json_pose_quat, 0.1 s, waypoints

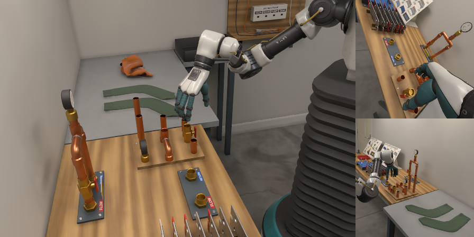R 476 -392 956, -7 -1 -100, 100 0 -7, 89, tips 15 -5 125, 21 98 126, 4 100 125, -12 99 122, -28 99 105. Base. Camera 1144 163 1447, -62 -60 -52, -68 74 -4
{"arm": {"position": [0.476, -0.392, 0.956], "rotation": [0.021, -0.705, -0.708, 0.031], "gripper": 0.089, "thumb": [0.015, -0.005, 0.125], "index": [0.021, 0.098, 0.126], "middle": [0.004, 0.100, 0.125], "ring": [-0.012, 0.099, 0.122], "little": [-0.028, 0.099, 0.105]}, "base": [0.000, 0.000, 0.000]}

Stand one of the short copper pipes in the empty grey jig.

{"arm": {"position": [0.503, -0.378, 0.922], "rotation": [0.012, -0.720, -0.694, 0.019], "gripper": 0.069, "thumb": [0.015, 0.004, 0.124], "index": [0.021, 0.087, 0.126], "middle": [0.004, 0.088, 0.125], "ring": [-0.012, 0.088, 0.122], "little": [-0.027, 0.090, 0.109]}, "base": [0.000, 0.000, 0.001]}
